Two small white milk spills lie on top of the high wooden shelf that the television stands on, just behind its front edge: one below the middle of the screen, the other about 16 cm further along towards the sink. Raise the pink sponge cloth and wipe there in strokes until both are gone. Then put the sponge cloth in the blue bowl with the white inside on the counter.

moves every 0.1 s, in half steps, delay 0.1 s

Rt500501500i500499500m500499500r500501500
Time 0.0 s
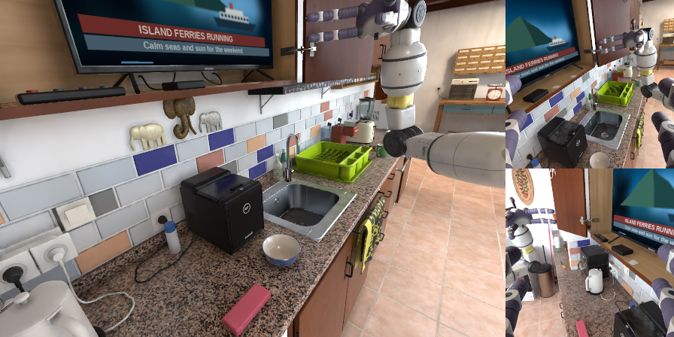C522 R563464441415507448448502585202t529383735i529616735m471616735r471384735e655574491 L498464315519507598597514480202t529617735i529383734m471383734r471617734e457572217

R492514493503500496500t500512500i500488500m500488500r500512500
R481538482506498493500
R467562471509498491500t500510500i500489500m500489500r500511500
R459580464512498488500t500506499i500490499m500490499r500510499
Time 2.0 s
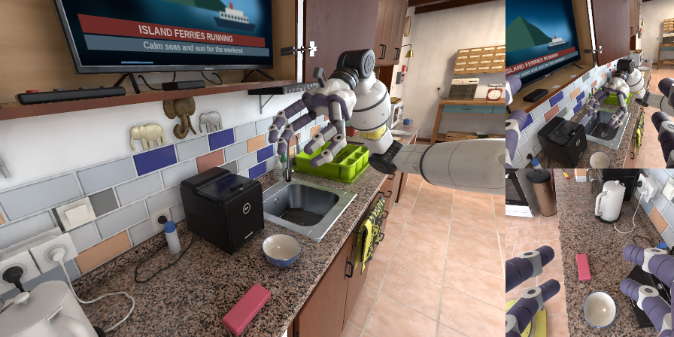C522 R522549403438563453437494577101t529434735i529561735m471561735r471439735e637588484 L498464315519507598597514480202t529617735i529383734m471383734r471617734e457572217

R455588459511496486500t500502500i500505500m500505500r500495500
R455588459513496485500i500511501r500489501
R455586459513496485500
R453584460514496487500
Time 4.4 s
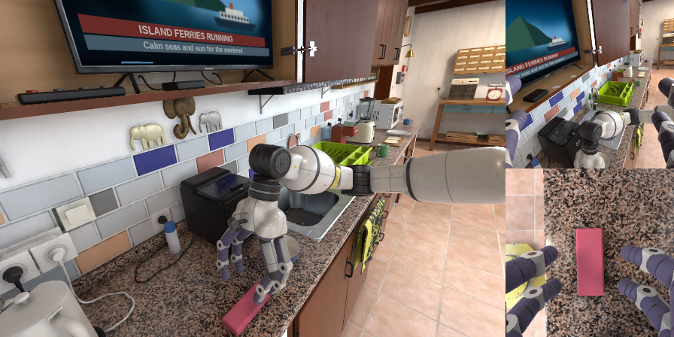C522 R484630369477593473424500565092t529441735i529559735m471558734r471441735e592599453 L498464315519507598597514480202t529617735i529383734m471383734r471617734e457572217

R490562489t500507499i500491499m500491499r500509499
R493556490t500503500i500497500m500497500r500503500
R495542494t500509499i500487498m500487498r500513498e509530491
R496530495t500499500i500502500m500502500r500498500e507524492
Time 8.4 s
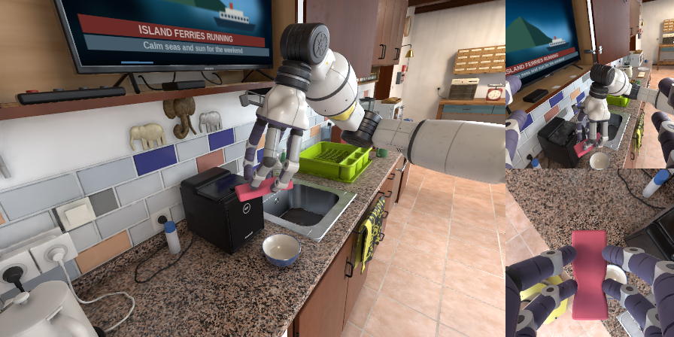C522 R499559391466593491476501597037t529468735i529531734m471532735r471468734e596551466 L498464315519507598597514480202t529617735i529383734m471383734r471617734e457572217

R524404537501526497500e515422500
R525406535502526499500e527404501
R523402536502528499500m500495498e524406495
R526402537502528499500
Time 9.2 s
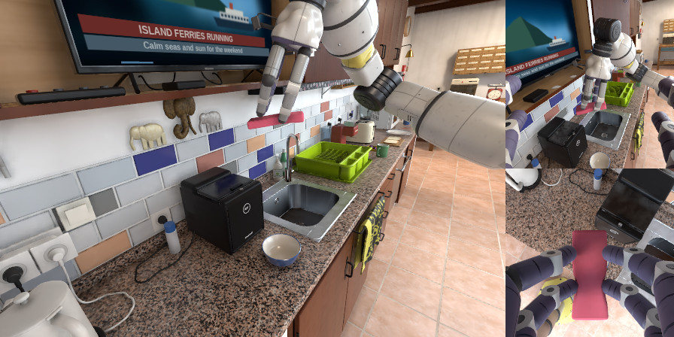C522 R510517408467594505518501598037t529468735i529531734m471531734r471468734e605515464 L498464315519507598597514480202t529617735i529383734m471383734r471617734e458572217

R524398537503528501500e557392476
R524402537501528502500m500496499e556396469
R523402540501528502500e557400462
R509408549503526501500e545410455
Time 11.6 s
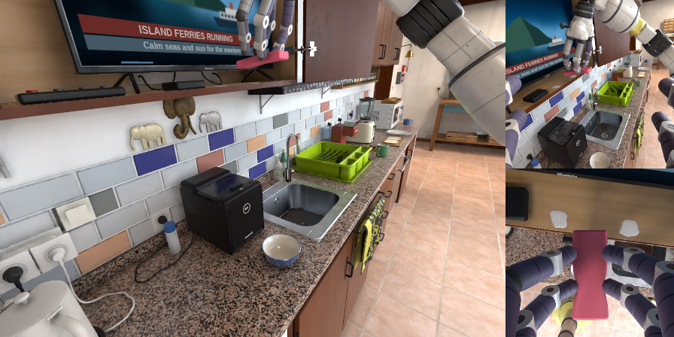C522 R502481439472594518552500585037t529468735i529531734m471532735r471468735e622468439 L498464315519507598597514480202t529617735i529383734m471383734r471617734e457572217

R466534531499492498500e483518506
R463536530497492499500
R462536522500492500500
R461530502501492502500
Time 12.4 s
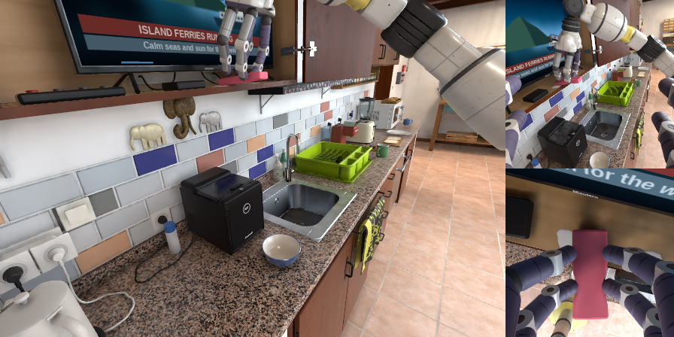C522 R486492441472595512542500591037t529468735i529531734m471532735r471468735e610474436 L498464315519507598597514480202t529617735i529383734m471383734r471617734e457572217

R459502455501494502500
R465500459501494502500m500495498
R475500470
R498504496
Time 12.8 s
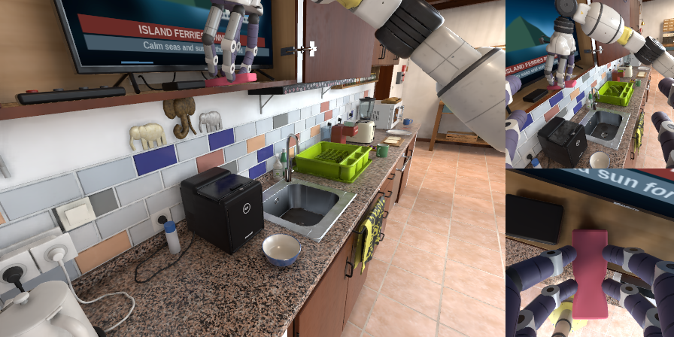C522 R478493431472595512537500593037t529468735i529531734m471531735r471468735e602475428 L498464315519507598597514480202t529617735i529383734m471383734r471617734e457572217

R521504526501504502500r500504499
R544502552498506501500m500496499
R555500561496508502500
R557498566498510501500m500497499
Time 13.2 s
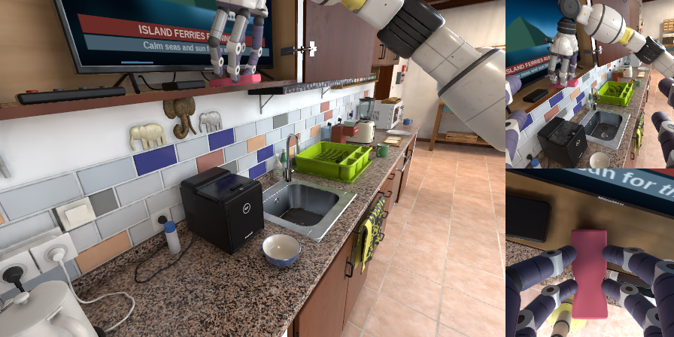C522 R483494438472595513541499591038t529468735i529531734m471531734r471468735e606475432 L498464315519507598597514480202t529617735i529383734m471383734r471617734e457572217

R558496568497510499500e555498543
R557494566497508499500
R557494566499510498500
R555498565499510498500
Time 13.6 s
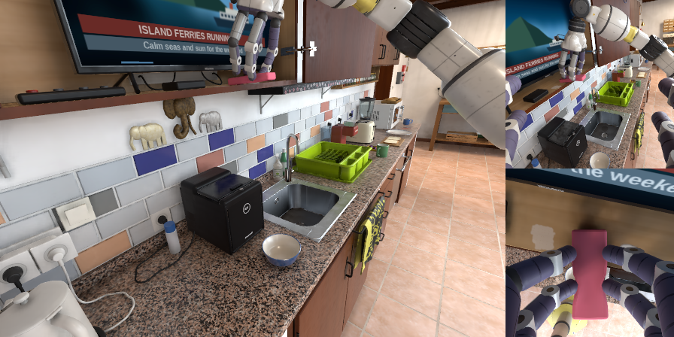C522 R496493452472595515547500588038t529468735i529531734m471532735r471468735e618474444 L498464315519507598597514480202t529617735i529383734m471383734r471617734e458572217

R553500561499510498500
R551502558501510497500
R548500555501508497500
R538500544499506498500
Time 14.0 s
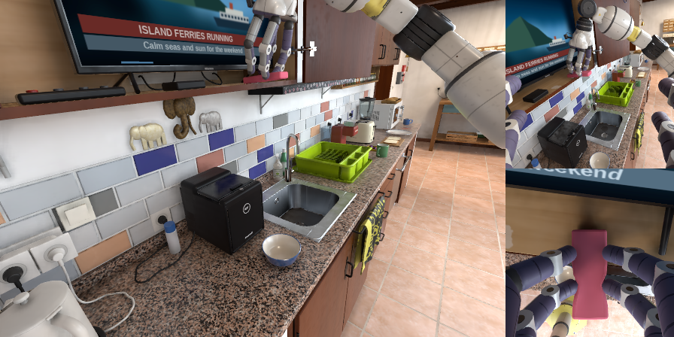C522 R507493466473595517554500584038t529468735i529531734m471532735r471468735e628476451 L498464315519507598597514480202t529617735i529383734m471383734r471617734e457572217

R525502530499506498500
R503504505501502497500
R481504478501498497500m500496498
R462504456502494499500e474490477
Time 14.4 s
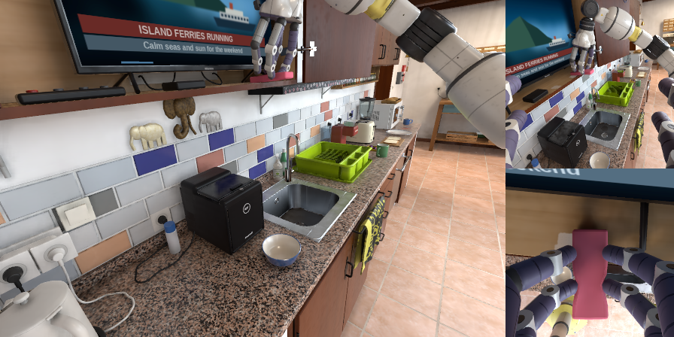C522 R511493470474595516555501583038t529468735i529531734m471532735r471468735e633477455 L498464316519507598597514480202t529617735i529383734m471383734r471617734e457572217

R455502446502492499500
R455500446502492499500
R455498446500492500500
R465496452501494502500m500495499
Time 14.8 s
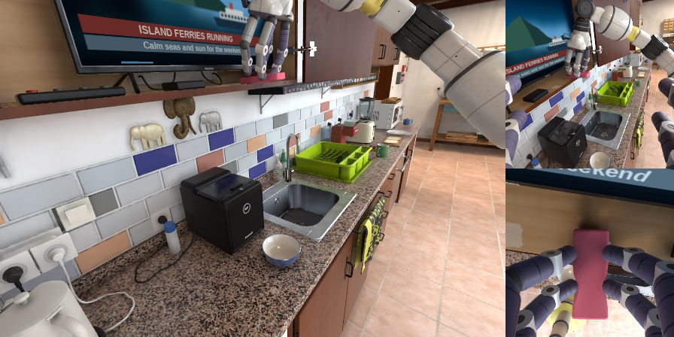C522 R502494459474595516551500586038t529468735i529531734m471532734r471468735e625475449 L498464315519507598597514480202t529617735i529383734m471383734r471617734e457572217

R481488460501496502500
R502472462
R518458458500500504500
R525452455
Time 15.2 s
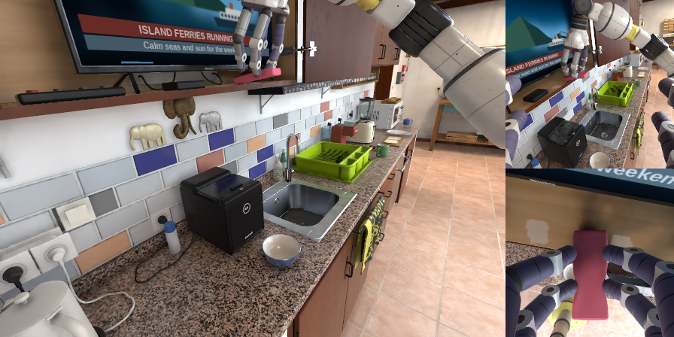C522 R499489450473595515549500587038t529468735i529531734m471532734r471468735e620474444 L498464315519507598597514480202t529617735i529383734m471383734r471617734e458572217

R526452457501502502500m500495500
R519462465501502502500
R512474474
R507488490
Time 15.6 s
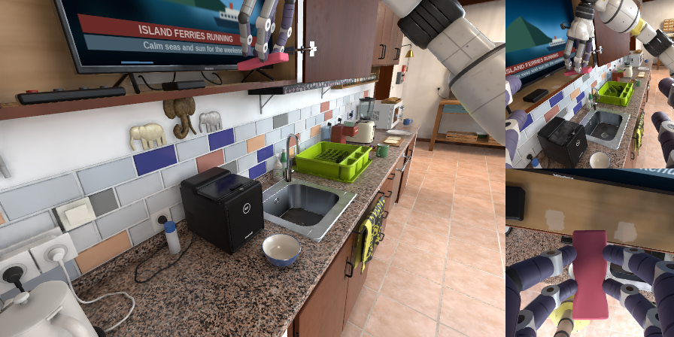C522 R504480441471594517550500587038t529468735i529531734m471532735r471468735e624469441 L498464315519507598597514480202t529617735i529383734m471383734r471617734e457572217

R502496499r500504498
Rm500495498
hold
hold
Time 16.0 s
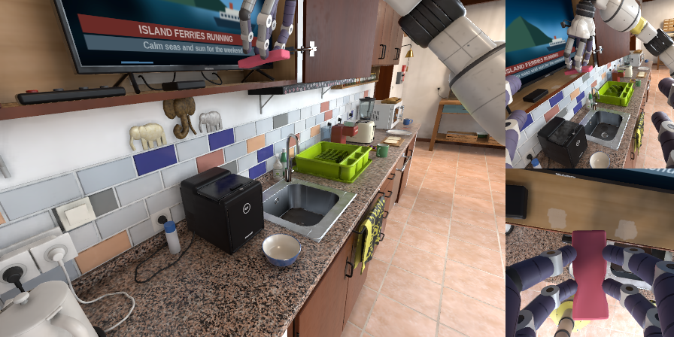C522 R504479441471594517550500587038t529468735i529531734m471532735r471468734e624468440 L498464315519507598597514480202t529617735i529383734m471383734r471617734e457572217

hold
R502500499r500505499
R502498499
R502498499
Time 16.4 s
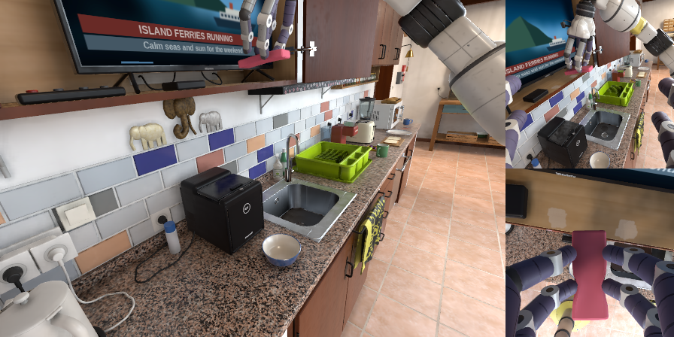C522 R504479440471594517550500587038t529468735i529531734m471531735r471468734e624468440 L498464315519507598597514480202t529617735i529383734m471383734r471617734e457572217

hold
Rr500505499
hold
R510500489e513492500
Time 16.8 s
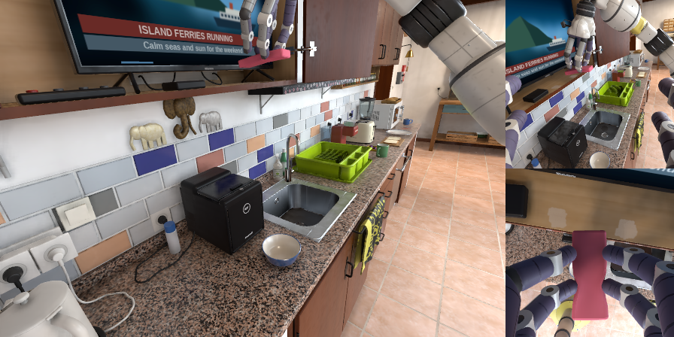C522 R504479440471594517550500587038t529468735i529531734m471531735r471468734e624468440 L498464315519507598597514480202t529617735i529383734m471383734r471617734e457572217

R530502469500502500500
R550506450500504500500r500505499e553480510
R558516440m500496498r500505500e566476509
R559534437e563488517
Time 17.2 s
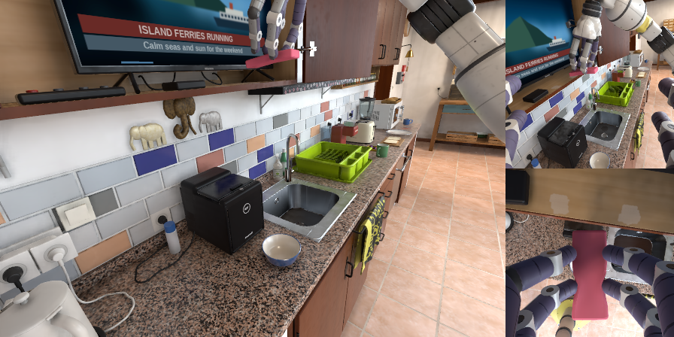C522 R512480433471594518551499586038t529468735i529531734m471531735r471468734e631465441 L498464315519507598597514480202t529617735i529383734m471383734r471617734e458572217

R551554443496500497500e547506529
R535574457496498495500e532518536
R521590470493496494500m500496499r500506498e521528541
R510600480493494494500e510536541
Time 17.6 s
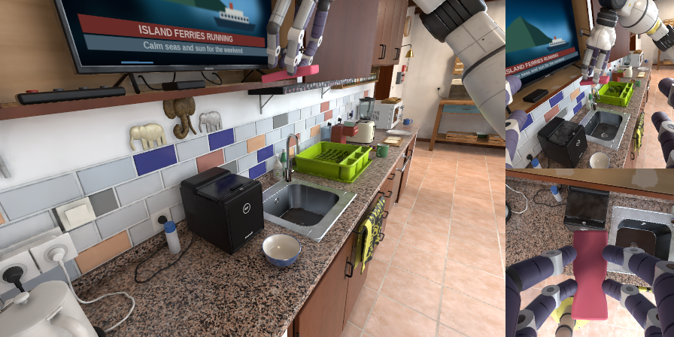C522 R522493421471594519551498586038t529468735i529531734m471532734r471468736e643464446 L498464315519507598597514480202t529617735i529383734m471383734r471617734e457572217

R501604488495492494500e504538542
R497606493495492494500r500505498e499540540
R497606493494492496500e498540538
R499604494496492495500e499540536
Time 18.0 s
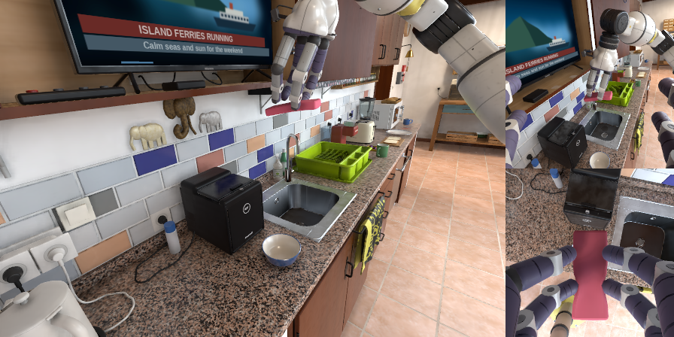C522 R522516419473595516547498588038t529468735i529531734m471532734r471469735e645472455 L498464315519507598597514480202t529617735i529383734m471383734r471617734e457572217

R499606494496492495500m500496500e496540535
R497604493496494497500e489550538
R497604493496494497500r500504498
R498602492496492497500
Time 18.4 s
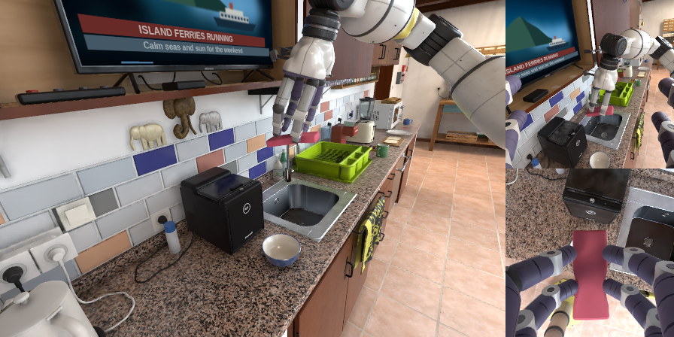C522 R522539417474596514543498590038t529468735i529531734m471533735r471469734e644481462 L498464315519507598597514480202t529617735i529383734m471383734r471617734e457572217

R498604492496492495500
R497600493496494497500e491538524
R498604492496494497500m500494498r500503499e492536521
R499600494497492499500e490540522
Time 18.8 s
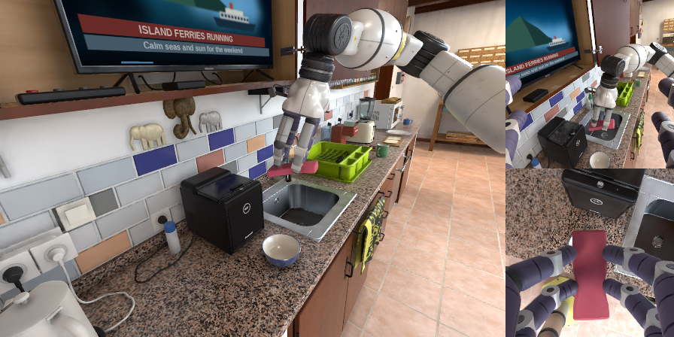C522 R521562415476596511538499592038t529468735i529531734m471533735r471469734e641490468 L498464315519507598597514480202t529617735i529383734m471383734r471617734e457572217

R499600494496492497500e488542521
R497600493496494497500r500504500e484540518
R498604492497494499500e483542517
R498598492497494499500e485540516
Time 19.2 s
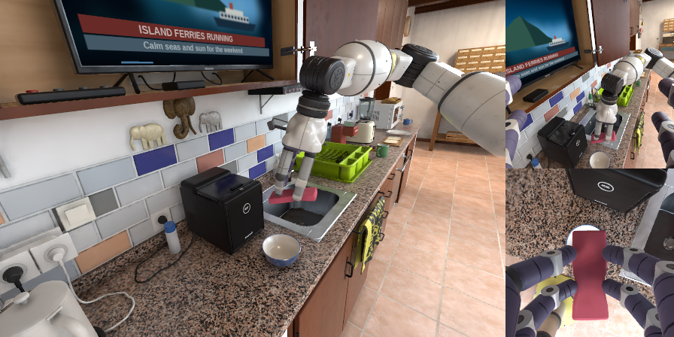C522 R521585413478597509533499594038t529468735i529531734m471532735r471467735e637498472 L498464315519507598597514480202t529617735i529383734m471383734r471617734e457572217

R499596494497494499500e483540515
R497582495497494499500e485534511
R497564495500494500500
R501538497500496500500r500505498
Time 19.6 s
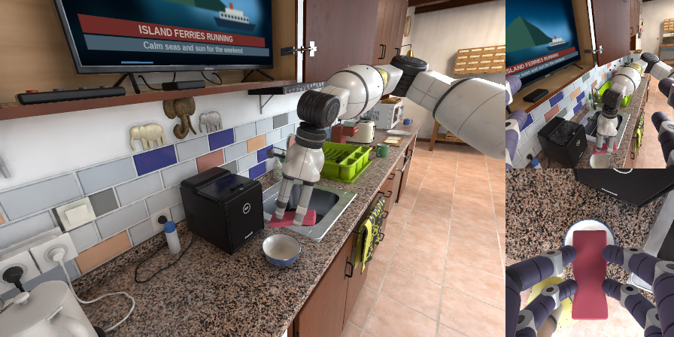C522 R520605412479598507529500596038t529468735i529531734m471532735r471467735e633506475 L498464315519507598597514480202t529617735i529383734m471383734r471617734e457572217

R499514498
Rr500506498
hold
Rm500495498
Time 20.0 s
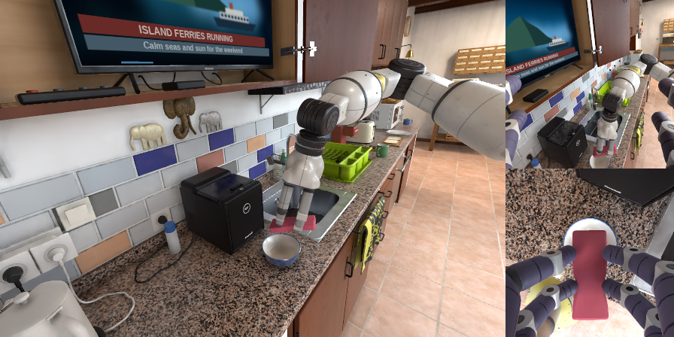C522 R520608411479597507528500596038t529468735i529531734m471532735r471468734e632509475 L498464315519507598597514480202t529617735i529383734m471383734r471617734e457572217

R498510501498500496500
R491526504497500488500
R483544506494500483500
R479552507493500479500
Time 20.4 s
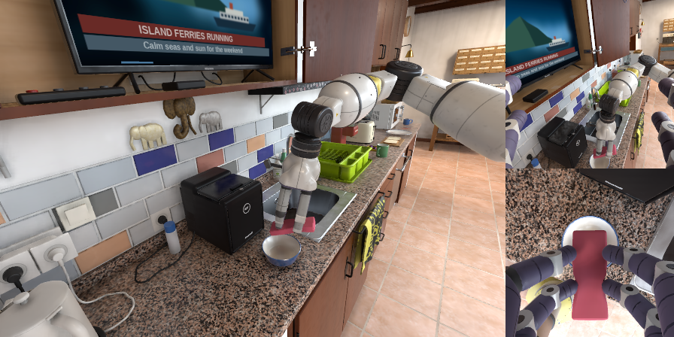C522 R519612412484599505528500596038t529468735i529531734m471531734r471468734e629510475 L498464315519507598597514480202t529617735i529383734m471383734r471617734e457572217

R481556507494500478500
R481556507495500480500e445526481
R485554505497500484500
R490548502498502490500m500496499
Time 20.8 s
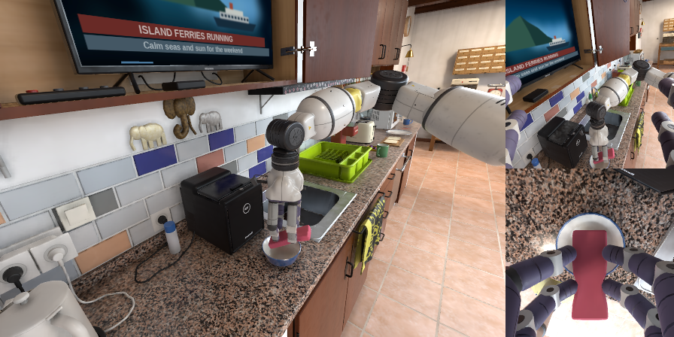C522 R516624413501600499528500596038t529468735i529531734m471531734r471468734e617517472 L498464315519507598597514480202t529617735i529383734m471383734r471617734e457572217

R495540503499502494500
R496534502500500496500
R496524502r500505499
R498512501
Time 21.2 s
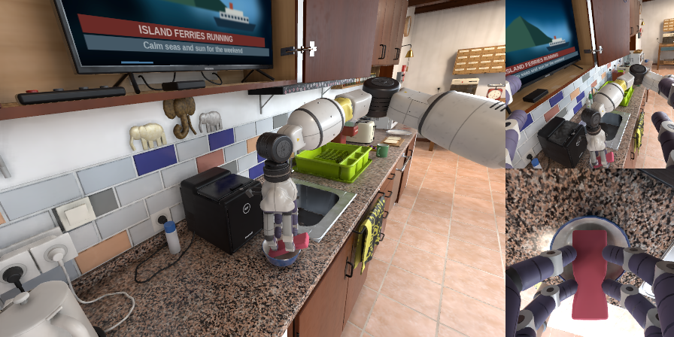C522 R515633413507600498528500596038t529468735i529531734m471531734r471468734e610523470 L498464315519507598597514480202t529617735i529383734m471383734r471617734e457572217

hold
Rm500496500
hold
Rt500488500i500512500m500509500r500492499
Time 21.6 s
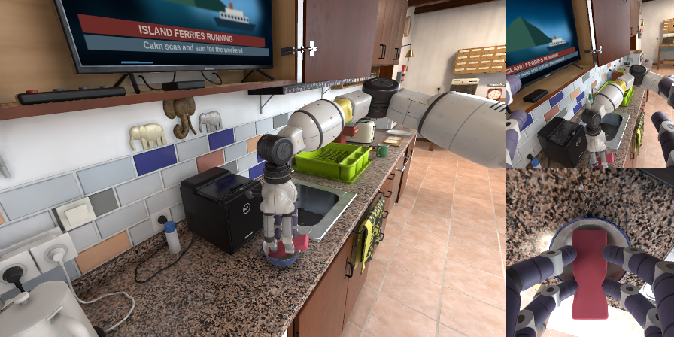C522 R515633413507600498528500596038t529468735i529531734m471532735r471468735e610524470 L498464315519507598597514480202t529617735i529383734m471383734r471617734e457572217

Rt500483500i500517500m500517499r500484499
Rm500518498r500482499
Rm500513499r500487500
Ri500503500m500504500r500495500
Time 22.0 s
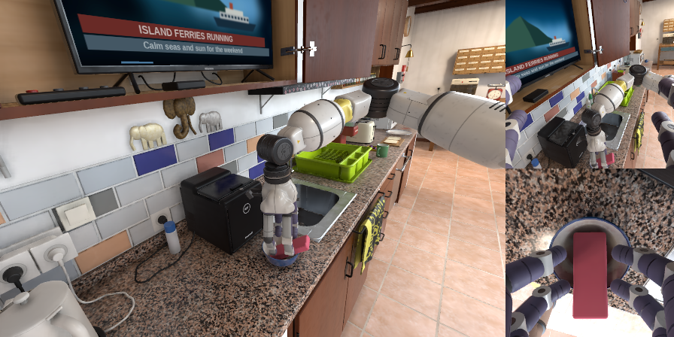C522 R515633413506600498528500596069t529452735i529547735m471548734r471452734e610524470 L498464315519507598597514480202t529617735i529383734m471383734r471617734e457572217

Rm500499501r500500501
R500490500
R500470500
R502448499m500499500r500501500
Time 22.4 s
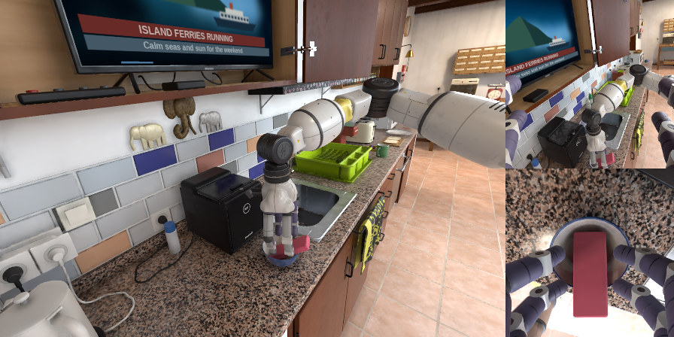C522 R515632413506600498528500596071t529451735i529548735m471550735r471450735e610523470 L498464315519507598597514480202t529617735i529383734m471383734r471617734e457572217

R508430498502500504500e522460499
R517422494502500510500e540452506
R531416490506500517500e562450515
R541420488506500523500e578454521
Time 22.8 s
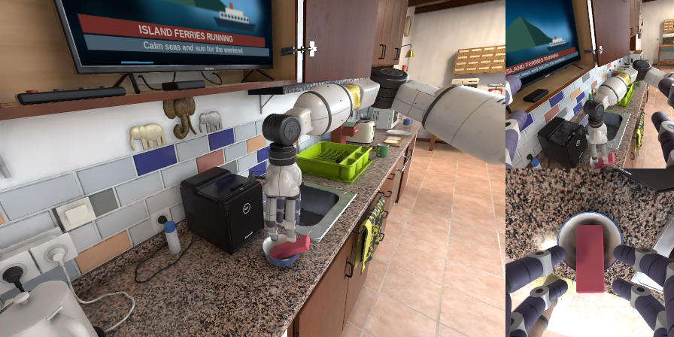C522 R517616413500600500528500596071t529451735i529548735m471549735r471451735e616516471 L498464315519507598597514480202t529617735i529383734m471383734r471617734e458572217

R547424487508500527500
R549428486508500527500
R547432487506500528500
R539444489504500522500
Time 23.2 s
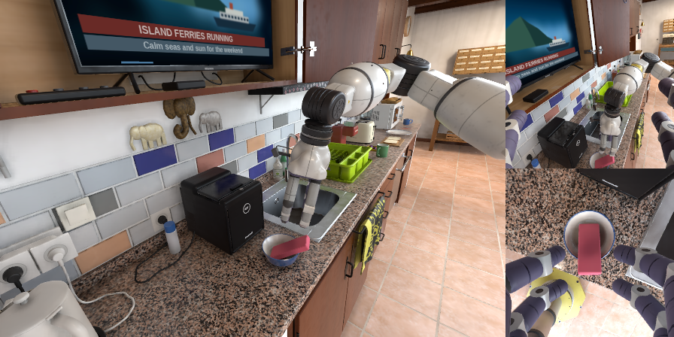C522 R526599410478597507529499596071t529451735i529548735m471549735r471451735e635506475 L498464315520507598597514480202t529617735i529383734m471383734r471617734e458572217

R532458492502498514500e554482506
R517474494502498508500e531486501
R505490497501500502500
R500500500
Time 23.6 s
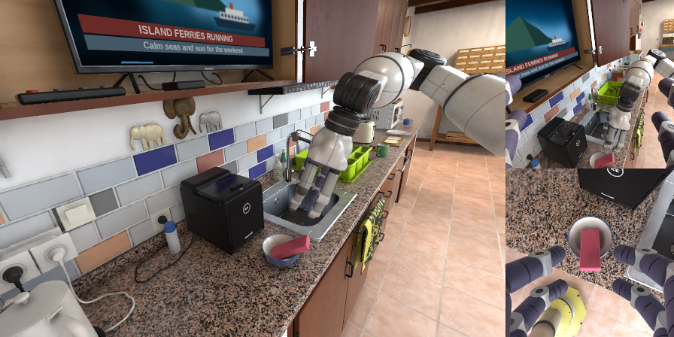C522 R532591408466593510528500596071t529451735i529548735m471549735r471451735e648502478 L498464315519507598597514480202t529617735i529383734m471383734r471617734e457572217

hold
hold
hold
hold
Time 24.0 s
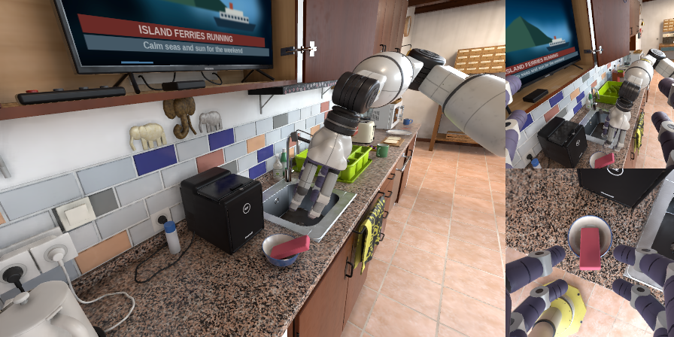C522 R532591408467594510528500596071t529451735i529548735m471549735r471451735e648502477 L498464315519507598597514480202t529617735i529383734m471383734r471617734e458572217

hold
hold
hold
hold
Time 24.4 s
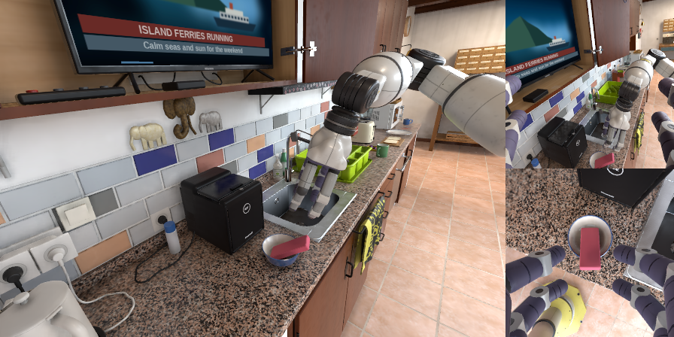C522 R532591408467594510528500596071t529451735i529548735m471549735r471451735e648502477 L498464315519507598597514480202t529617735i529383734m471383734r471617734e457572217

hold
hold
hold
hold
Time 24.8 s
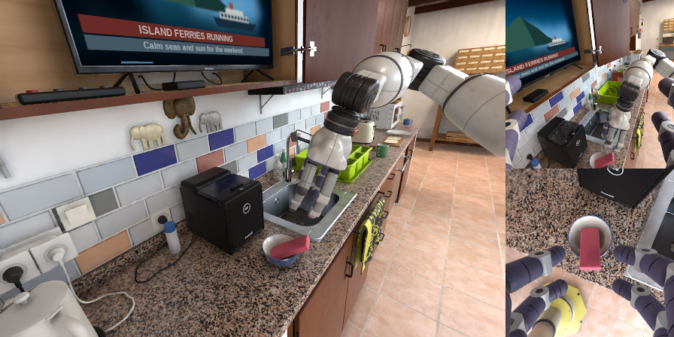C522 R532591408467594510528500596071t529451735i529548735m471549735r471451735e648502477 L498464315519507598597514480202t529617735i529383734m471383734r471617734e457572217

hold
hold
hold
hold
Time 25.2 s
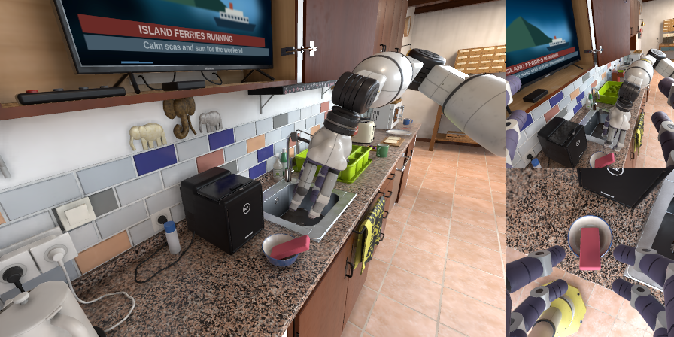C522 R531591408467594510528500596071t529451735i529548735m471549735r471451735e648502477 L498464315519507598597514480202t529617735i529383734m471383734r471617734e457572217

done
